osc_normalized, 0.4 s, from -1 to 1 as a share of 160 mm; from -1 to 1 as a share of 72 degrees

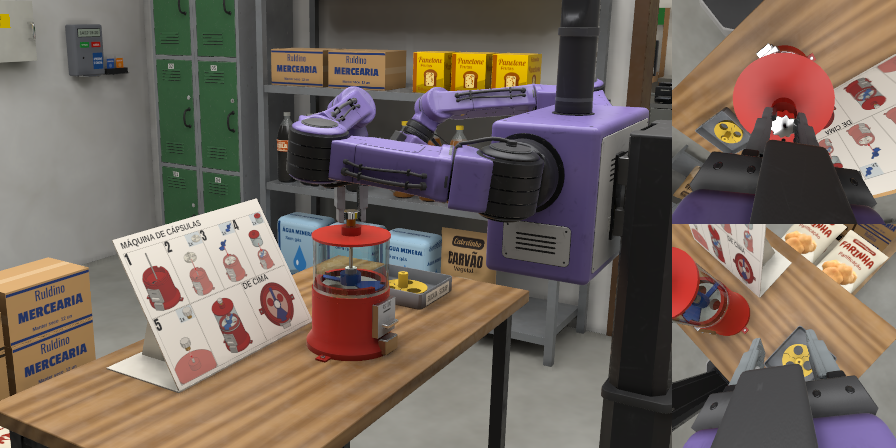R 552 -265 1046, 36 45 -82, 78 -63 0, 60. L 476 16 1035, 0 0 -100, 72 70 0, 33. Base. Camera -351 1366 1420, 52 -82 -25, -84 -54 0

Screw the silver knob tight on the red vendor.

[0.000, 0.000, 0.000, 0.000, 0.000, 0.000, -0.27, 0.000, 0.000, 0.000, 0.000, -0.001, 0.022, 0.00, 0.000, 0.000, 0.000]
